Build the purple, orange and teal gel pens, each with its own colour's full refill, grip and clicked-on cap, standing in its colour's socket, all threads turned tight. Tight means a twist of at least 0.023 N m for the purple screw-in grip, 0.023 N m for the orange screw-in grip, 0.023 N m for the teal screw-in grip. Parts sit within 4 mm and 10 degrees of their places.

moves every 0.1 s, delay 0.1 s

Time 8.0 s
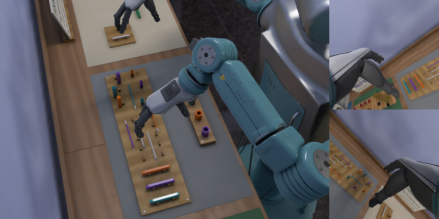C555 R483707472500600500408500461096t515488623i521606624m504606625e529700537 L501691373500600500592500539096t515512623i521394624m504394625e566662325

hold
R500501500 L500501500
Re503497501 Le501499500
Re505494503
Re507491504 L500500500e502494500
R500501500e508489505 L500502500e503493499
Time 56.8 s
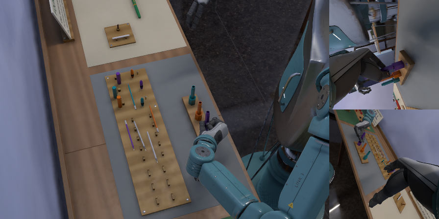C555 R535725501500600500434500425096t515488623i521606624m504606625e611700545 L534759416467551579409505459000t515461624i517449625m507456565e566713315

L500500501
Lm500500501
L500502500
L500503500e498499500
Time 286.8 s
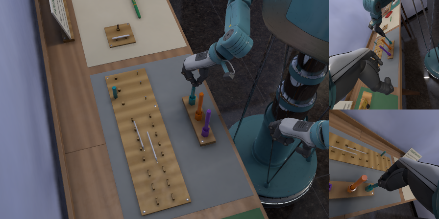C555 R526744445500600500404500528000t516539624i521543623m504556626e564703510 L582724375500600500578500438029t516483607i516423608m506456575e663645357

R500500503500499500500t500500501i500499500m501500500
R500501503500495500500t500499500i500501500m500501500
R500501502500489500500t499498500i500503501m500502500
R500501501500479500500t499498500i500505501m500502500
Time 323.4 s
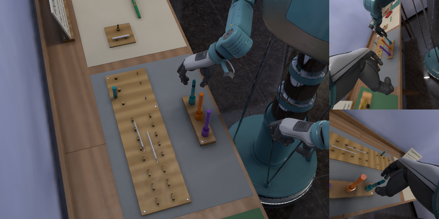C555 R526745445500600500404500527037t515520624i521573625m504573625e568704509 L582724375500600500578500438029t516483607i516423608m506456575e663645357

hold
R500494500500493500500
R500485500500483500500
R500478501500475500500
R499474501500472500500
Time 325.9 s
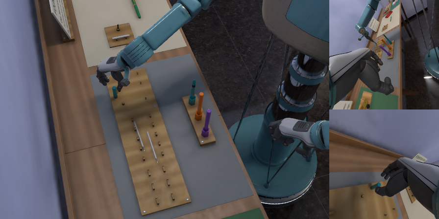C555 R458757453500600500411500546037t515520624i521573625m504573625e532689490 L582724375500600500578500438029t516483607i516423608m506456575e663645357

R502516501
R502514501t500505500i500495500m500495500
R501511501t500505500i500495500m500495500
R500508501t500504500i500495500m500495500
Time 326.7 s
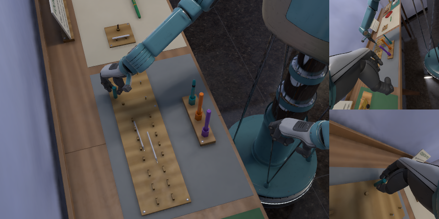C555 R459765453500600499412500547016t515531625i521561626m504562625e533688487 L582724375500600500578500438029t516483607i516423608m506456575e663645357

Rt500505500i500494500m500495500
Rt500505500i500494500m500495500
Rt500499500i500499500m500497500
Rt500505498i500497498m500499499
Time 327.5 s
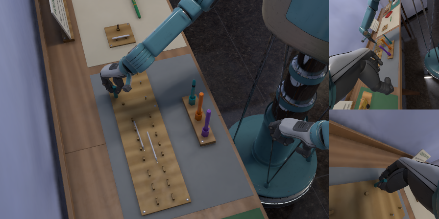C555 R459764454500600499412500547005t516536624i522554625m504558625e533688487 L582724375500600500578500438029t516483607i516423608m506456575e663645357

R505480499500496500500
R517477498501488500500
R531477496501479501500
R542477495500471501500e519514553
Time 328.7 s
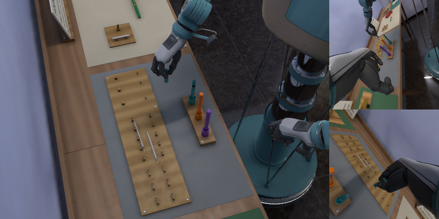C555 R507734447498600499421498439004t516536624i522554625m504558625e541689533 L582724375500600500578500438029t516483607i516423608m506456575e663645357

R545478494501468499500
R536488496500477499500
R525499500500488499500t500509497m501494497
R513504501500495499500
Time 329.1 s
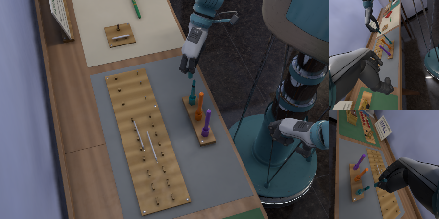C555 R524727445499600499451499413004t516536624i522554625m504558625e535682539 L582724375500600500578500438029t516483607i516423608m506456575e663645357

hold
hold
hold
hold
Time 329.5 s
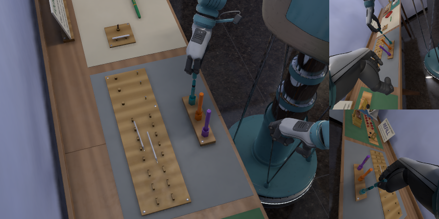C555 R526728445499600500453499412004t516536624i522553625m504557625e536682540 L582724375500600500578500438029t516483607i516423608m506456575e663645357

hold
R501501501499500502500
R502503502498500503500
R503505501498500502500
R501507501499500502500
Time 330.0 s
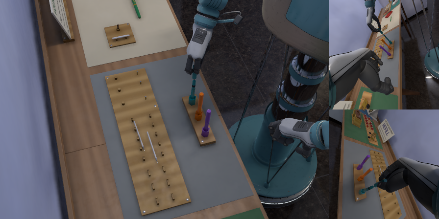C555 R527728446497600498453497412004t516536624i522553625m504557625e537682541 L582724375500600500578500438029t516483607i516423608m506456575e663645357

R500509501
R500512500
R500518500
R500523500i499496499
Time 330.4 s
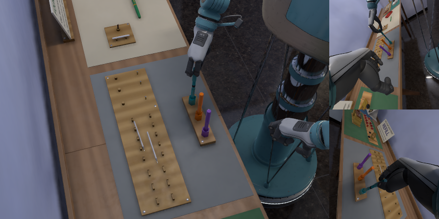C555 R527732446495600497453495412004t516536624i522553625m504557625e539683542 L582724375500600500578500438029t516483607i516423608m506456575e663645357

R500522500
R500516500
R500509500
hold
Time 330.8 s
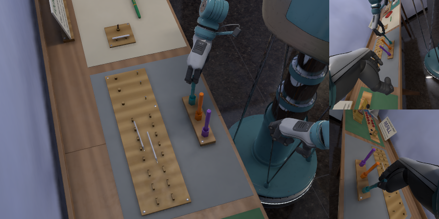C555 R527741446496600497453495412004t516536624i521554625m504557625e542686541 L582724375500600500578500438029t516483607i516423608m506456575e663645357

hold
hold
R500501500t501517494i499491496m501491496
R500503500t502528487i499484492m501488494
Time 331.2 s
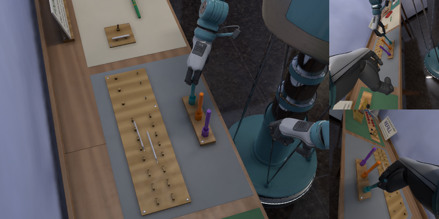C555 R527742446495600497453495412004t516536624i521554625m504557625e542686541 L582724375500600500578500438029t516483607i516423608m506456575e663645357

R500505500500501500500t503531485i498481491m501486493
R500506500500502500500t503531485i497483492
R500508500500503500500t500523488i498498499m500481490
R500511500500503500500t502525488m500480490
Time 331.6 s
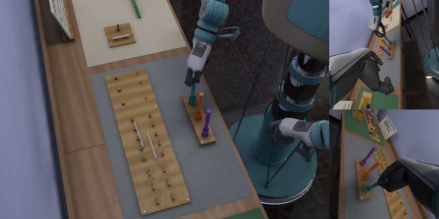C555 R527743446495600497452495413000t516541622i522543621m505560626e543687541 L582724375500600500578500438029t516483607i516423608m506456575e663645357

R500514501501504499500t503526486i499497498m500479489
R500515501501504499500t503525488i499495498
R500509500t503524488i498489493m501480490
hold
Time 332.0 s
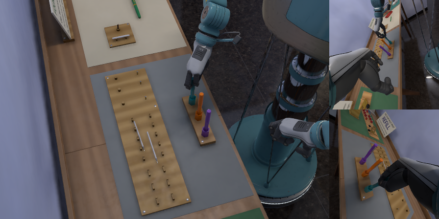C555 R527747445495600497447495415000t515541622i521545622m507561626e547689540 L582724375500600500578500438029t516483607i516423608m506456575e663645357

hold
hold
Rt506527487i498492496m494480490
hold
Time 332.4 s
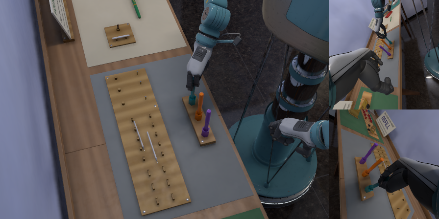C555 R527747446495600497447495415000t513539623i521543620m510561626e547689540 L582724375500600500578500438029t516483607i516423608m506456575e663645357

Rt508527487i498491495m497479489
hold
R499497502t506522491i498492496m504483492
R501491502t506520492i499494497m496483492
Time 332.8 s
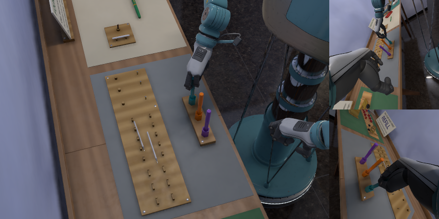C555 R527747445495600497447495415000t513539623i521544621m509561626e547689540 L582724375500600500578500438029t516483607i516423608m506456575e663645357

R502486501t508519493i499496498m495483492
R501485501t506511496i499500500m500485493e493495502
R500489501t505505499i499504502m501489496
Rm502490496
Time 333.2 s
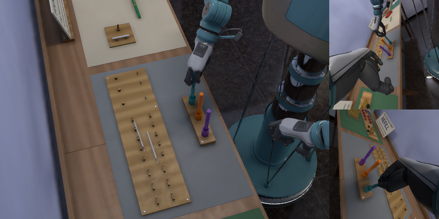C555 R527742446495600498447495415000t514538623i521545622m503559626e546688541 L582724375500600500578500438029t516483607i516423608m506456575e663645357

Rt500505499
Rt499506498i500501500
Rt499509498i500499500m500489495
R500503499t499509497
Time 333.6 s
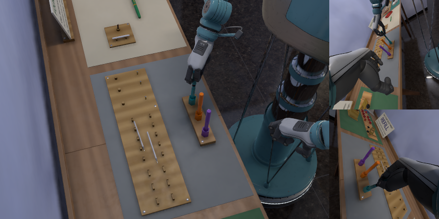C555 R527741446495600498447495415000t518538624i520546622m504558626e545687541 L582724375500600500578500438029t516483607i516423608m506456575e663645357

R500508500
R500510500t498508497
R500510500i500499499
R500507500
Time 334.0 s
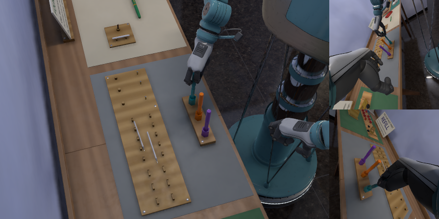C555 R527744446495600498447495415000t518539624i521545622m503557626e546688541 L582724375500600500578500438029t516483607i516423608m506456575e663645357

hold
R500501500
Rt496508497
hold
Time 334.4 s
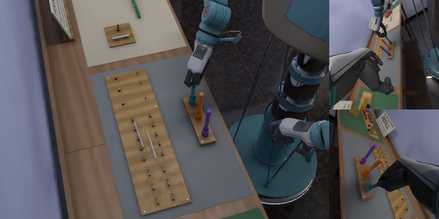C555 R527746446495600498447495415000t518539624i521545622m503557626e546688541 L582724375500600500578500438029t516483607i516423608m506456575e663645357

hold
hold
Rt497507498m502490495
Rt498503499m501496498
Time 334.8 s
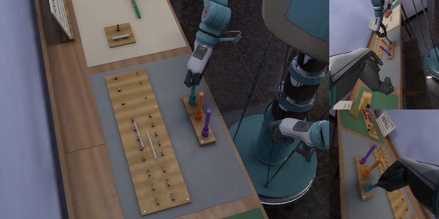C555 R527746446495600498447495415000t517539624i521545622m503557626e546689540 L582724375500600500578500438029t516483607i516423608m506456575e663645357

Rt500499500i500501500m499500500
Rm499501500
Rt500499500i500503501m500501500
Rt500498500i500503501m500502500
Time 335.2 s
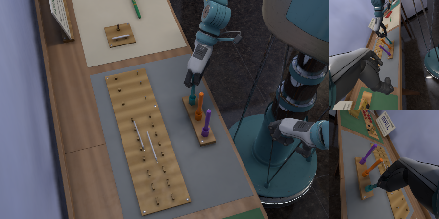C555 R527746446495600498447495415000t517537624i521545622m502559626e546689540 L582724375500600500578500438029t516483607i516423608m506456575e663645357

Rt500495500i501505501m500503500
Rt499492500i501517502m501507499
Rt498493500i501521502m501506498
Ri500521502
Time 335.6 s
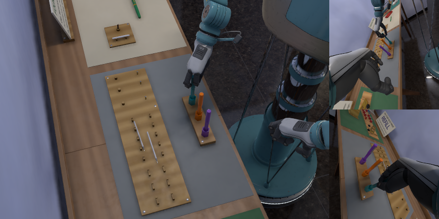C555 R527746446495600498447495415009t517533624i521551623m503564627e546689540 L582724375500600500578500438029t516483607i516423608m506456575e663645357

Ri499509501m501501499
Ri499500501m501499500
Ri500496501m501498501
R500495500
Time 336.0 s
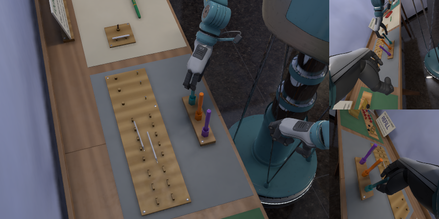C555 R527746446495600498447495415024t515528624i521569625m504567625e546689540 L582724375500600500578500438029t516483607i516423608m506456575e663645357

R500488500m500499500
R500483500
R500482500
R499484500
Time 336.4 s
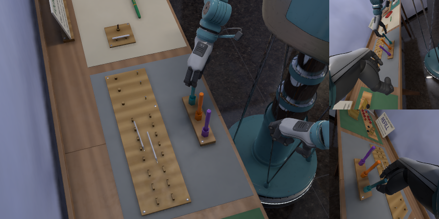C555 R527741446495600498447495415022t515528624i521566626m504565625e545688541 L582724375500600500578500438029t516483607i516423608m506456575e663645357

R497488500
R498493500
hold
hold
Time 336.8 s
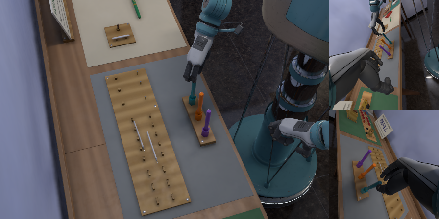C555 R527736446495600498447495415022t515528624i521565625m504565625e543686541 L582724375500600500578500438029t516483607i516423608m506456575e663645357

R499500500500501499500i500498500m500499500
Rt500504500i500495500m500496500
Ri500495500
R500500500501500500500t500504500i500494500m500495500
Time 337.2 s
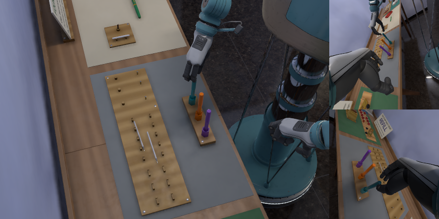C555 R526736446496600498446496416020t515529624i521564626m504564625e543686541 L582724375500600500578500438029t516483607i516423608m506456575e663645357

Rt500504500i500494500m500495500
Ri500494500m500495500
Rt500504500i500494500m500495500
Rt500504500i500494500m500495500
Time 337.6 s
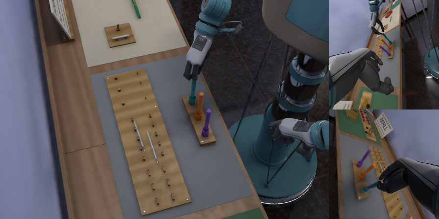C555 R526736446496600498446497416009t515534624i521557626m504558625e543686541 L582724375500600500578500438029t516483607i516423608m506456575e663645357

R500504500t500504500m500495500
R500507500t500504500m500495500
R500509500t500504500
R500511500500500500500t500505500m500501500
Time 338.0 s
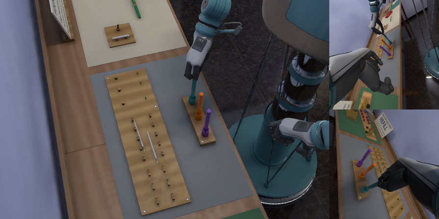C555 R526737446496600498446496416000t516537624i521551626m504553625e543687541 L582724375500600500578500438029t516483607i516423608m506456575e663645357

R501514501t500506500
R501516502t501514495i499490496m500495498
R501517503t503527487i497479491m500489496
Rt505537478i496472485m501485493
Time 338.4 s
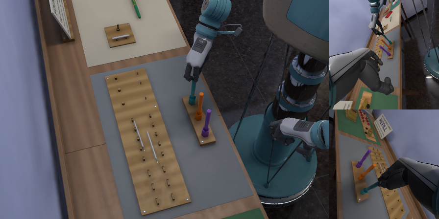C555 R526738445495600496446494416000t515540625i522551626m504554625e544687540 L582724375500600500578500438029t516483607i516423608m506456575e663645357

Rt505536479
R501516505
hold
R501515505
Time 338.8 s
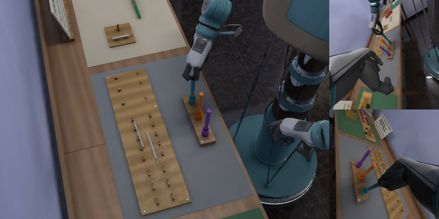C555 R526738445494600496447494416000t512541624i521544624m501553624e544687540 L582724375500600500578500438029t516483607i516423608m506456575e663645357

R501510504i497480488
R501504504
R501499503
R500493501t508524486i498485491m503490495
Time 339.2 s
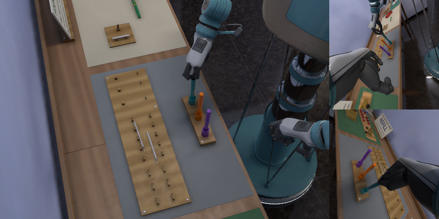C555 R526738446495600498446496416000t511548621i520541622m502551624e544687541 L582724375500600500578500438029t516483607i516423608m506456575e663645357

R500493500t507520489i498488493m503491495
Rt507521489i499489493m503490495
Rt507522489m503489495
Rt508523488
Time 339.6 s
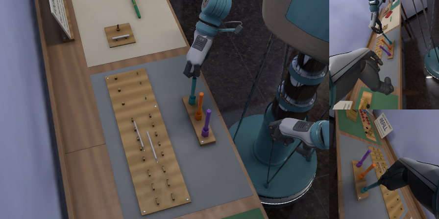C555 R526736446496600498446496416000t511548621i520542622m502551625e543687541 L582724375500600500578500438029t516483607i516423608m506456575e663645357

Rt508524487i499487492
Rt508525486i499486492m504488494
Rt508525485
Rt507521488i500489494m503489494
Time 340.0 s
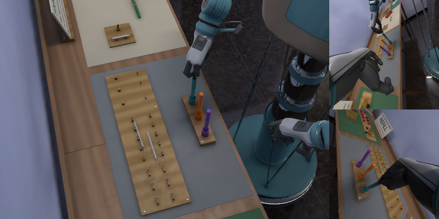C555 R526736446496600498446496416000t511549621i520542622m501551625e543687541 L582724375500600500578500438029t516483607i516423608m506456575e663645357

Rt504511493i501497498m501496496
Rt502492500i503513503m500508500
Rt502478502i504525504m501515501
Rt500476503i502526505m500514501
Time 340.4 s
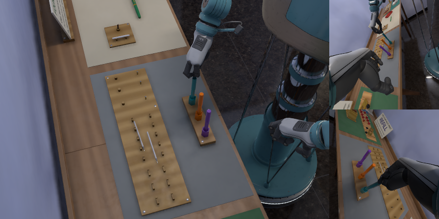C555 R526736446496600498446496416000t512549620i522544622m502553625e543687541 L582724375500600500578500438029t516483607i516423608m506456575e663645357

Ri502517503m501511501
Rt500492501i499506500m501505500
Rt501497501
Rt502499501
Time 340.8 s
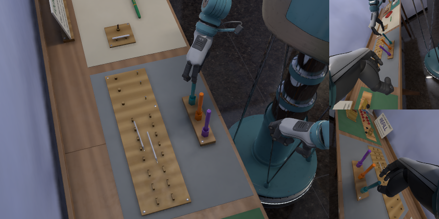C555 R526736446496600498446496416026t512526623i524568627m503568626e543687541 L582724375500600500578500438029t516483607i516423608m506456575e663645357

Rt502500501i499500500
Ri499500500
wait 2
Rt501501500i499500499m501499499
R500501500
R499506499
R499512499
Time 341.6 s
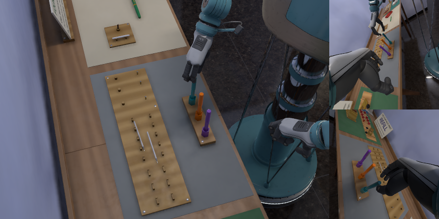C555 R526736446496600498446496416027t515526624i521568625m504567625e543687541 L582724375500600500578500438029t516483607i516423608m506456575e663645357

R499514499
R499514500
R500509500
R500503500500499500500
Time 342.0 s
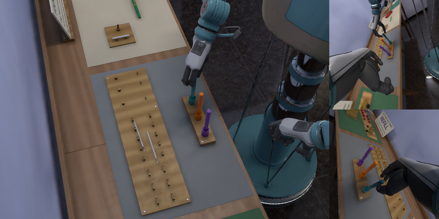C555 R526741446496600498446496416026t515526624i521568625m504567625e545688540 L582724375500600500578500438029t516483607i516423608m506456575e663645357

hold
R500500500
Rt500501500i500498500m500498500
Rt500503500i500496500m500496500
hold
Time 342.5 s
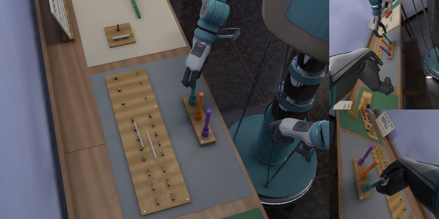C555 R526742446496600498447496415025t515526624i521567625m504566625e545688540 L582724375500600500578500438029t516483607i516423608m506456575e663645357

Rt500503500i500496500m500496500
Rt500503500i500496500m500496500
Ri500496500m500496500
Rt500503500i500496500m500496500
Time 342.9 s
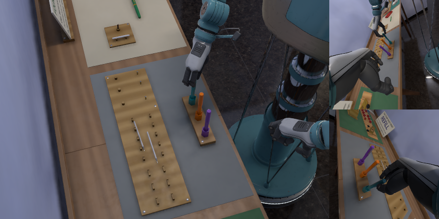C555 R526742446496600498447496415016t515530624i521562625m504561625e545688540 L582724375500600500578500438029t516483607i516423608m506456575e663645357

Rt500503500i500496500m500496500
Rt500503500i500496500m500496500
Rt500501500i500495500m500496500
Rt500499500i500501500m500498500
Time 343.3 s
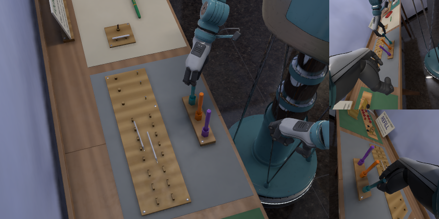C555 R526742446496600498447496415011t515532624i521558626m504557625e545688540 L582724375500600500578500438029t516483607i516423608m506456575e663645357

Rt500504499i500498499m500500499
Rt501509498i500497498m500500499
Rt501510497i499494498m500499499
Rt501508498m500498499
